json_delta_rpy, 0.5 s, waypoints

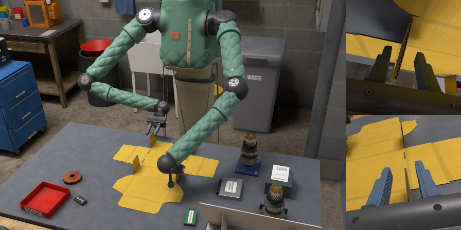R 581 -64 906, 96 0 -28, 0 -100 0, 36. L 813 165 865, -67 0 -74, -1 -100 0, 36. Base. Camera 2141 638 2032, -81 -29 -51, -32 95 -4

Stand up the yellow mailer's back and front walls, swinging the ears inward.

{"right": {"position": {"x": 3.8, "y": 2.9, "z": -35.8}, "rotation": {"roll": -0.1, "pitch": -0.4, "yaw": 0.0}}, "left": {"position": {"x": 0.1, "y": 0.2, "z": 0.1}, "rotation": {"roll": 0.3, "pitch": -0.6, "yaw": 0.4}}}
